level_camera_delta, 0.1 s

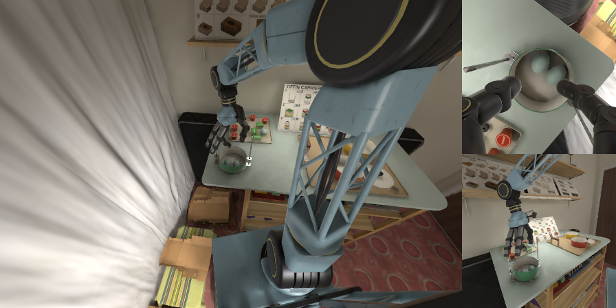R 19 496 529, 15 97 -19, -91 6 -42, 44, tips 0 -35 176, 30 123 159, 0 32 178, -30 124 157. Base. Camera 696, 0 74 67, 100 0 0

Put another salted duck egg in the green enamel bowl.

R488463514507516494501t500500500i500502498m500499500r500500500 B500500500
